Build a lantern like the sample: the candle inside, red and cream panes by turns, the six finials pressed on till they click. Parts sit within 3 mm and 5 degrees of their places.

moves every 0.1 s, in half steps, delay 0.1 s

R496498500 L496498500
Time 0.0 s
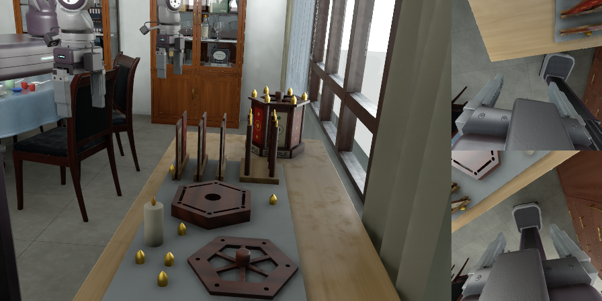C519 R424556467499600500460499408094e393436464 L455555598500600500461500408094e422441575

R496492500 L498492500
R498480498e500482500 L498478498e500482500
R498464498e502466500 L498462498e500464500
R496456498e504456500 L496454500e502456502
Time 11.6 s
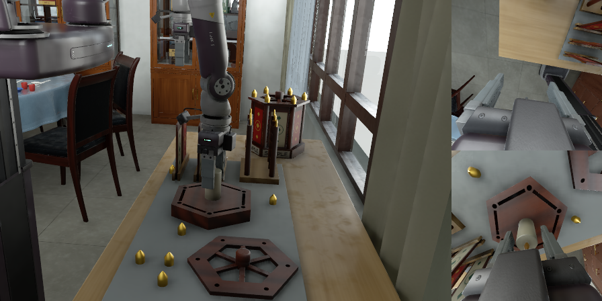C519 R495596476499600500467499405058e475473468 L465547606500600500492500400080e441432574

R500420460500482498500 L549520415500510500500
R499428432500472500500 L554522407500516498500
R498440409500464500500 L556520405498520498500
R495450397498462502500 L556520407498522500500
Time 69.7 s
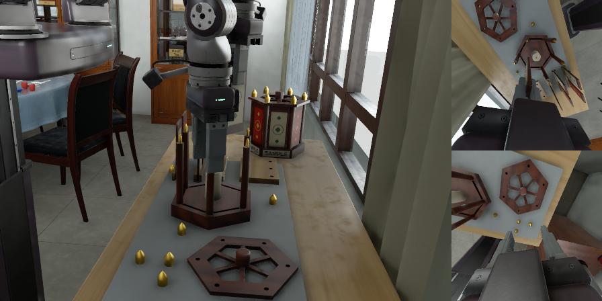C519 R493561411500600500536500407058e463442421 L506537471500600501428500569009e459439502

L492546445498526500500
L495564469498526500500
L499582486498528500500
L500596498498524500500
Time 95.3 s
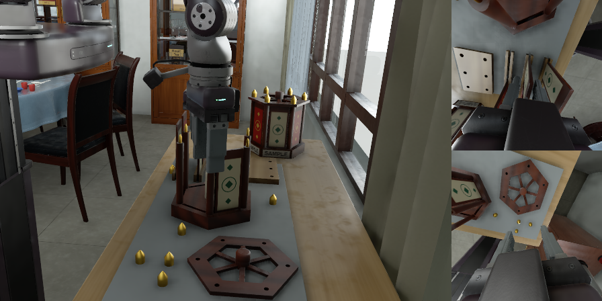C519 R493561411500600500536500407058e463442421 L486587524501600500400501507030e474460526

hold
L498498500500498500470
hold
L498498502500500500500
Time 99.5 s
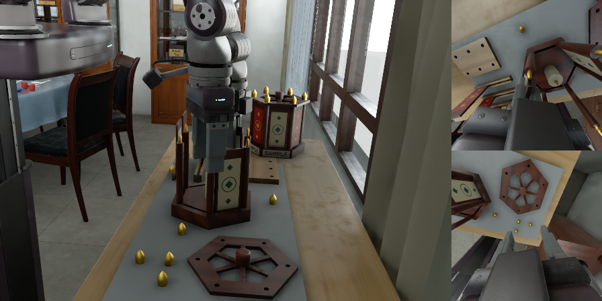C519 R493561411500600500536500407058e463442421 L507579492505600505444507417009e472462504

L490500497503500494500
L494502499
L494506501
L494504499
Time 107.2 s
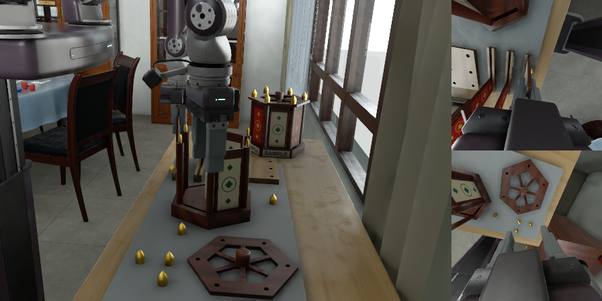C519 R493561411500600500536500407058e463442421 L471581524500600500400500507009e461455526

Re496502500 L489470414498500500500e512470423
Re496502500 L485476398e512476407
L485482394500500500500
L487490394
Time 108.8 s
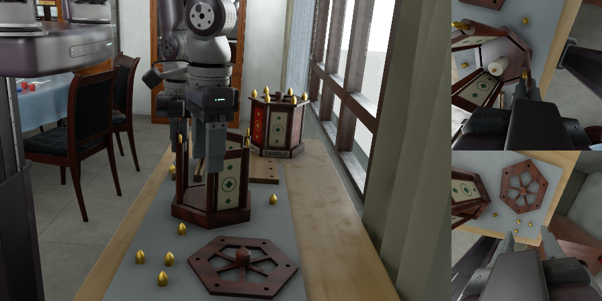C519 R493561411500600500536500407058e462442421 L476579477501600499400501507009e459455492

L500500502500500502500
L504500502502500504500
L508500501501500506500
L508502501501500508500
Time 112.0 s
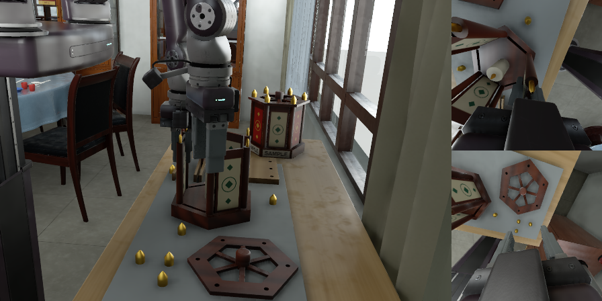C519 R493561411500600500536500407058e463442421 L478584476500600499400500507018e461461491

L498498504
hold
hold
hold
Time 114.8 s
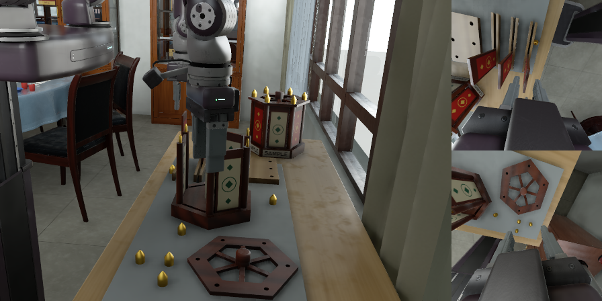C519 R493561412500600500536500407058e462442422 L472572549499600500400500507030e462445546

L500498500
hold
hold
L500518500
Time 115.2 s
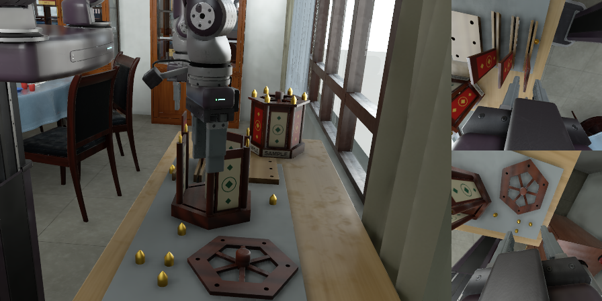C519 R493561411500600500536500407058e462442422 L472572549500600500400500507030e461446547

L500540500500500498500
L500556500
L498558500e537556508
L496552500
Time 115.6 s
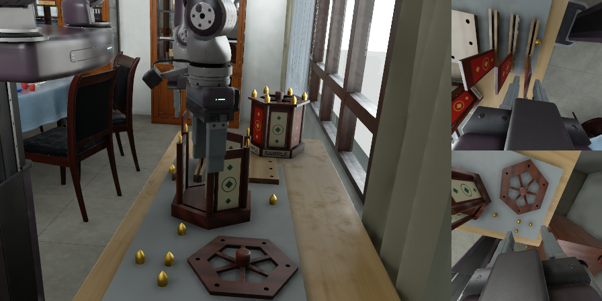C519 R493561412500600500536500407058e462442422 L473579549501600500400501507030e465452547

L498540500
L498522500
hold
hold
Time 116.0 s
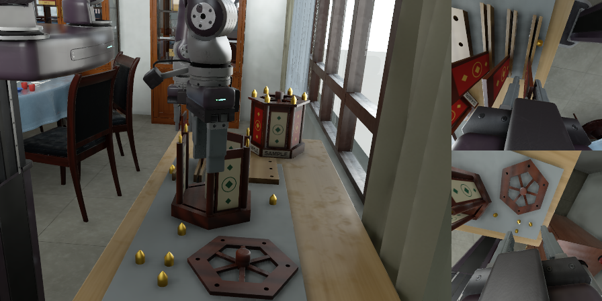C519 R493562412500600500536500407058e462442421 L473588549501600500400501507030e470461548

L498498500500500500470
hold
hold
hold
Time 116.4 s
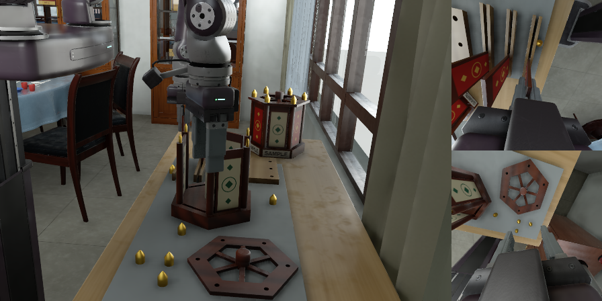C519 R493561412500600500536500407058e462442421 L473588549501600500400501507010e470461548

hold
hold
L498476502
L500456500
L501452488
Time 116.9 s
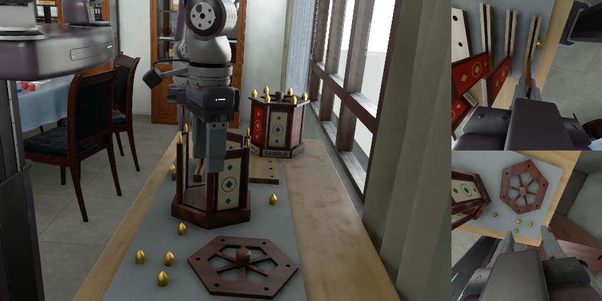C519 R493561412500600500536500407058e462442421 L473586549500600500400500507009e469459548

Re498500500 L505462474500502498500e501466474
L511476455500512500500e510478459
Re498502500 L517488439500524502500e522490446
L517496437498532500500
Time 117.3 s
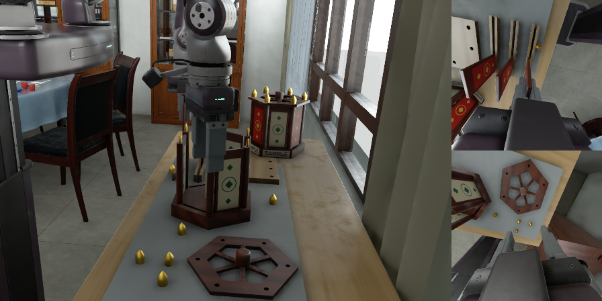C519 R493561412500600500536500407058e462442422 L474578544501600501401501510009e468452543

L512498445498536500500
Re500500500 L511498451498538500500e493502457
Re502500500 L509500453500540500500e491506457
L511502453500540500500e492506459
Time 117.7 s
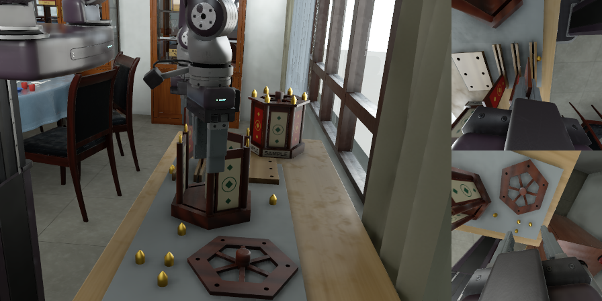C519 R493562411500600500536500407058e462442422 L478578532500600500406500534009e469451532

L509502451500540500500
L511502451500540500500
L511498451498538500500
L509498451498538500500
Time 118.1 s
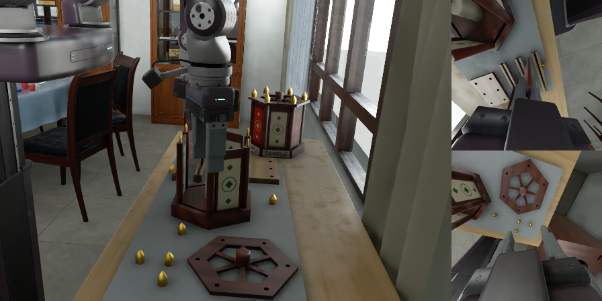C519 R493561411500600500536500407058e462442422 L480578521500600501420500559009e468452523

L509496451498538500500
L509494451498538500500
Re504502500 L509494449500538500500e485504468
Re504500500 L514494441500534498500e480506466
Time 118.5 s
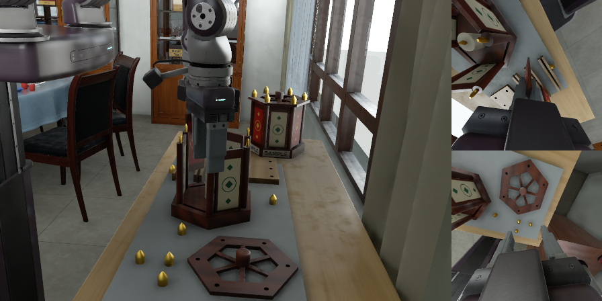C519 R493562411500600500536500407058e462442422 L483578512500600500436500577009e469452515

L517494435498528498500
L516498441498518498500
L511506453
L507508475498500500500
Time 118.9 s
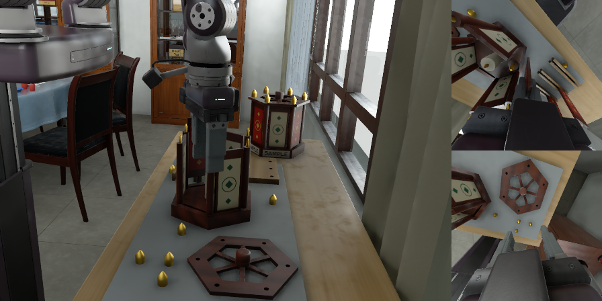C519 R493561411500600500536500407058e462442422 L486577499501600500455500589009e466453507

L501506492
hold
hold
hold
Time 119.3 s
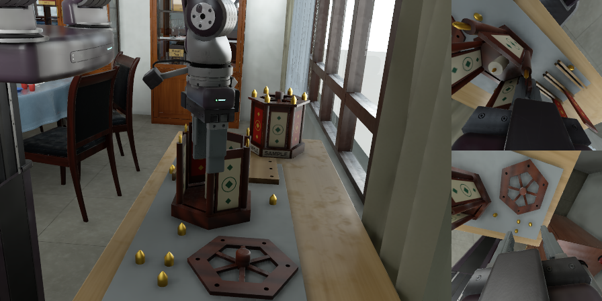C519 R493562411500600500536500407058e462442422 L487578494501600500456501590009e466455505

hold
hold
L498500500
L500500496504500502500
L501500494506500505500
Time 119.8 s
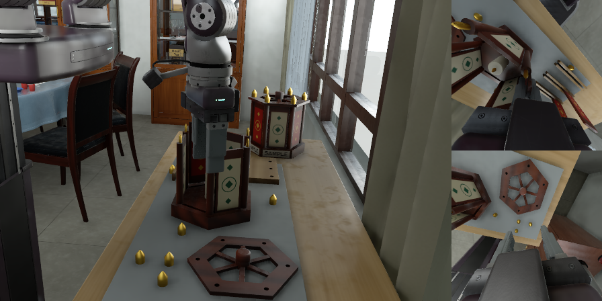C519 R493562411500600500536500407058e462442422 L487578494501600500456501590009e466455505

L501502492506500505500
L503502492506500505500
L505500494505498507500
L504498496505500507500
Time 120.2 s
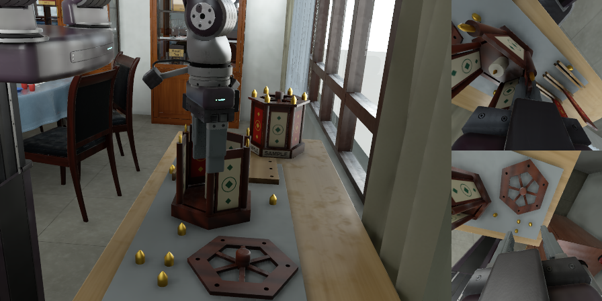C519 R493561411500600500536500407058e462442422 L488579492498600504456496590009e467457503

L504500496503500506500
L502502498
L502504500
L500504500500500500500
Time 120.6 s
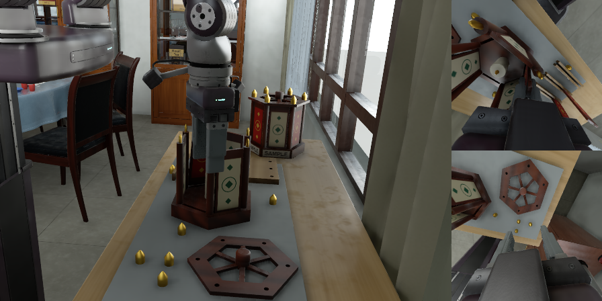C519 R493562411500600500536500407058e462442422 L489579491493600507456491589009e468459502

L500502498
L502500496498500502500
L504500496
L504502496
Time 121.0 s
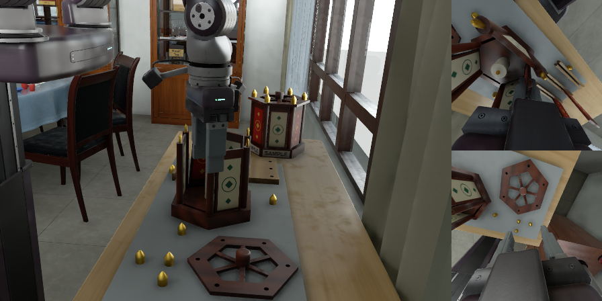C519 R493561411500600500536500407058e462442422 L490580491493600507456491589009e469460501

L504500496
hold
L502500500498500496500
L500502504497500494500
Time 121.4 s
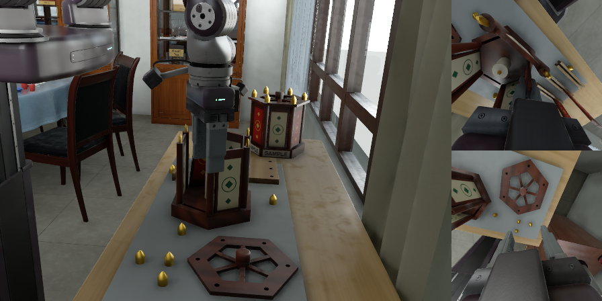C519 R493561411500600500536500407058e462442422 L491580490491599507456490589009e469461501

L496502504497500494500
L493504505497500494500
L491506505497500494500
L491504505497500494500
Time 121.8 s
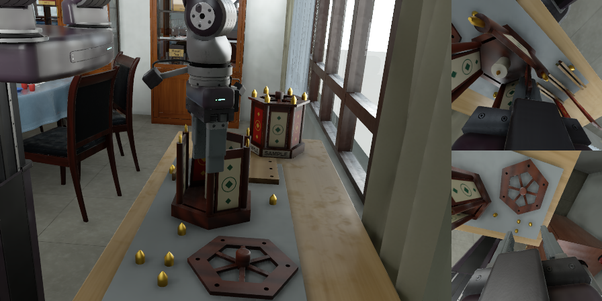C519 R493561411500600500536500407058e462442422 L490581491495600506456492589009e469460501

L489504505496500496500
L491506505494500495500
L493506507494500495500
L495506508494500495500
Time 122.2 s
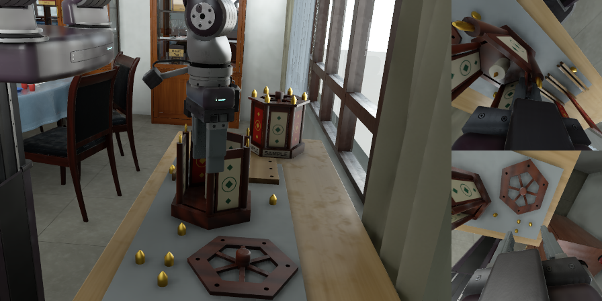C519 R493562411500600500536500407058e462442422 L489583491498600503456497590009e468460502

L495506508496500498510
L495504506498500500509
hold
hold
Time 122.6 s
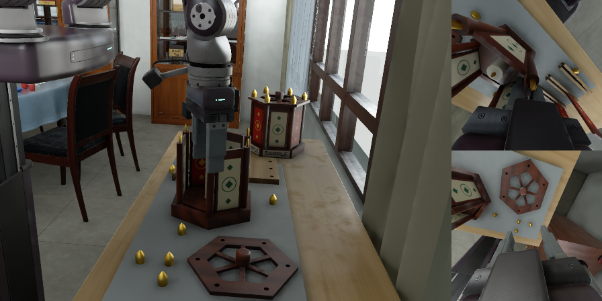C519 R493561411500600500536500407058e462442422 L488584493500600500456500590019e469461503

L498498502
hold
hold
hold
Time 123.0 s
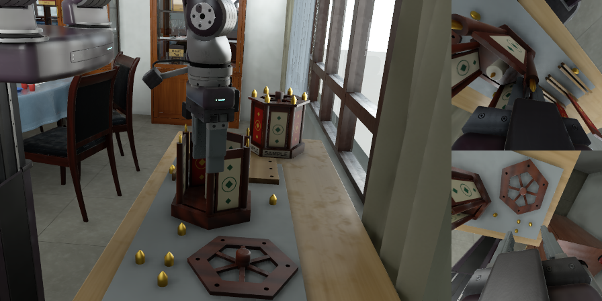C519 R493561411500600500536500407058e462442422 L488584493500600500456500590018e469461503

hold
hold
L498466502
L498434502
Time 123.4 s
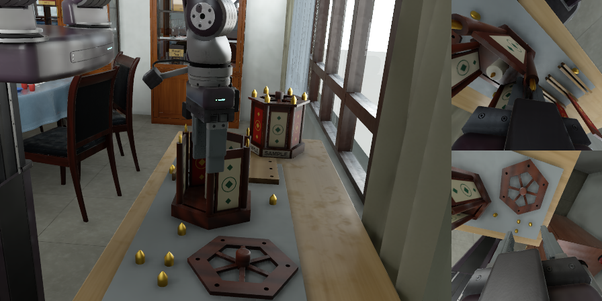C519 R493561411500600500536500407058e462442422 L488584493500600500456500590018e469461503

L498418504
L497420510
L497436530500494500500
L498454552500484502500
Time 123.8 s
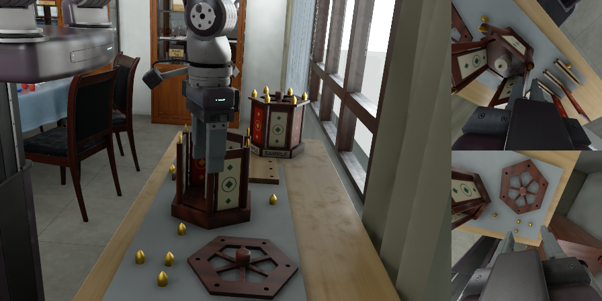C519 R493561411500600500536500407058e462442422 L488570493501600500456500590018e463448506

L497474564500474502500
L497488564500466500512
L495498562500460500500
L496500558502460500500
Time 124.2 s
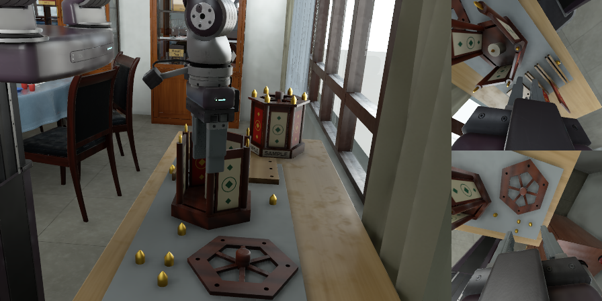C519 R493562411500600500536500407058e462442422 L488563504500600499441501581023e462442515

L496502558502460500500
L498504558502460500500
L498506558500460500500
L498508556500460500500
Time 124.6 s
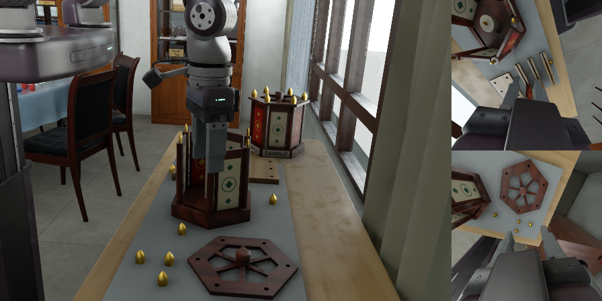C519 R493561411500600500536500407058e462442422 L488564516500600499421501561030e463441522

L496510556500460500500
L496512556502460500500
L496512556502460500500
L498512558502460500500
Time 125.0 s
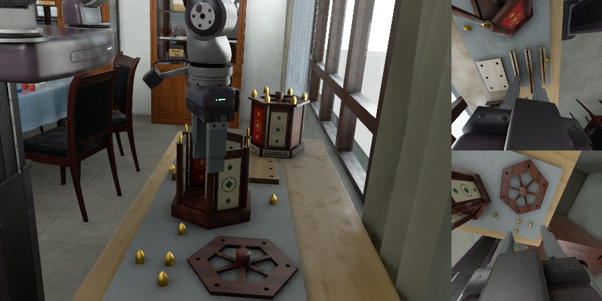C519 R493561411500600500536500407058e462442422 L488566528500600499407501536030e465443530

L497514566502464500500
L496516572500470500500
L497516568500480498500
L496516556
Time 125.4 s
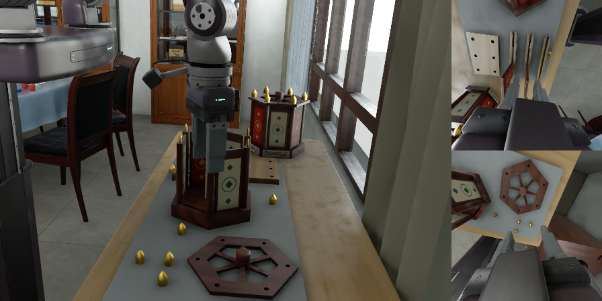C519 R493561411500600500536500407058e462442422 L488569541500600499401500511030e467445540

L499512532
L499506512
hold
hold
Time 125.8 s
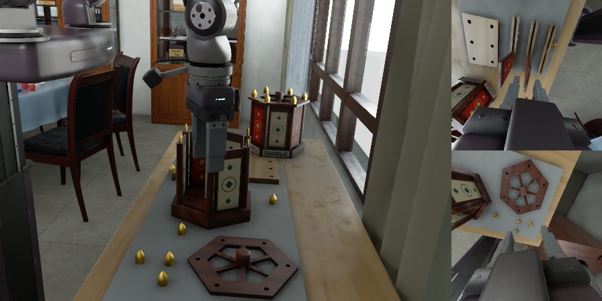C519 R493561412500600500536500407058e462442422 L488572549501600499400501507030e468448546

hold
hold
L496518498502500500500
L496538496
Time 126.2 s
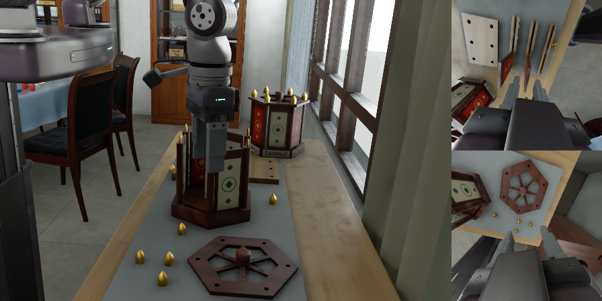C519 R493561412500600500536500407058e462442422 L488572549501600499400501507030e468448545

L496554498
L498556500
L498550500
L498538500
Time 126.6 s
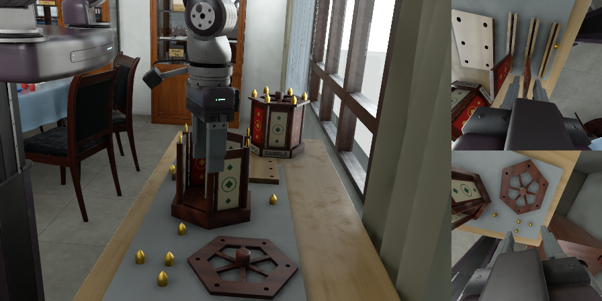C519 R493561411500600500536500407058e462442422 L487582548500600500400500507030e473457546

L496520500
hold
hold
L498498502500500500470
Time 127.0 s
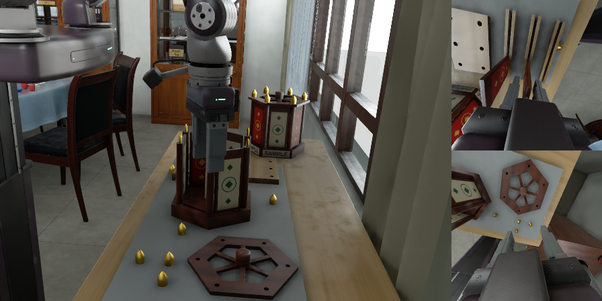C519 R493561412500600500536500407058e462442422 L487588548500600500400500507030e475462546

hold
hold
L498498500
L498498500
